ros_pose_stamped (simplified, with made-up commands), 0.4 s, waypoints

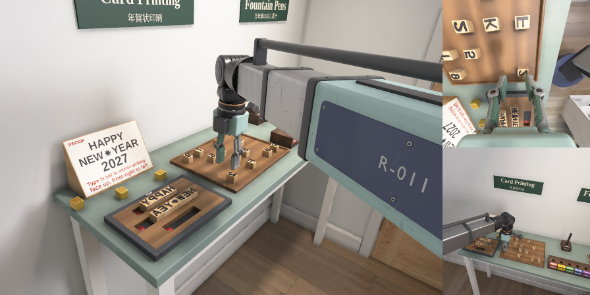R 183 -660 63, 0 0 -100, -71 70 0, 36. Base. Camera 294 6 434, -12 -89 -44, -99 11 5
pose: {position: {x: 0.1831, y: -0.6597, z: 0.0631}, orientation: {x: -0.386, y: 0.923, z: 0.000, w: 0.002}}
gripper: {position: 0.0360}
base: {forward: 0.0000, left: 0.0000, turn_left: 0.000}

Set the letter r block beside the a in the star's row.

pose: {position: {x: 0.0573, y: -0.7765, z: 0.0629}, orientation: {x: -0.390, y: 0.921, z: 0.000, w: 0.001}}
base: {forward: 0.0001, left: -0.0001, turn_left: 0.000}
